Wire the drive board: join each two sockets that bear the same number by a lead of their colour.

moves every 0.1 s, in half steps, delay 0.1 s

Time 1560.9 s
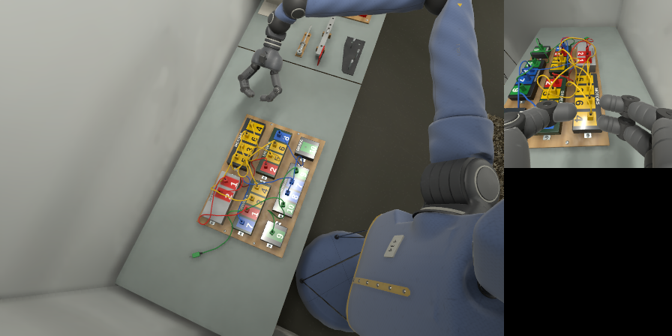C571 R492734396470561427409506542028t500474658i515524660m485524660e630665436

R463436399500462500500e392438491
R460454394500460498500e379438486
R462468395500460498500e373442479
R463476397502460500500e374442473
R466482403507462503500e378438464
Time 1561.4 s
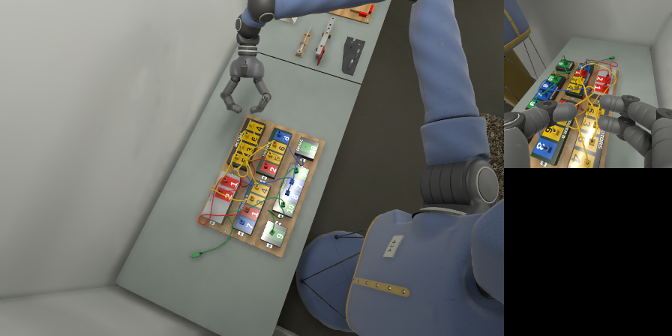C571 R484719371497562421401506509028t500474658i515524660m485524660e603648433

R467484411511462504500e381432455
R471486416515464505500e389426447
R471492420518466509500e399430443
R474492424518468511500e410432441
R475494428519468512500
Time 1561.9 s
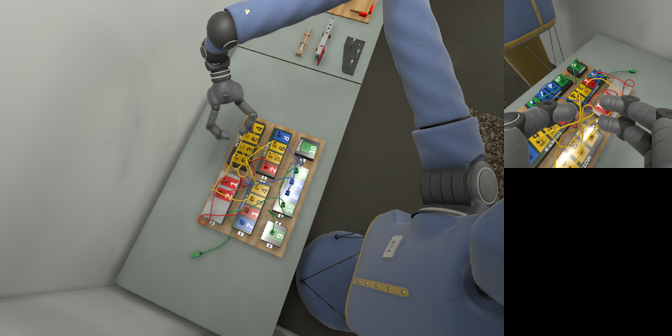C571 R476716349519570431403503477028t500474658i515524660m485524660e575631420

R475496428521468514500
R477496429522470516500
R478498431520470516500e441446439
R480496433520470518500e446448437
R478498433519470521500e453452440
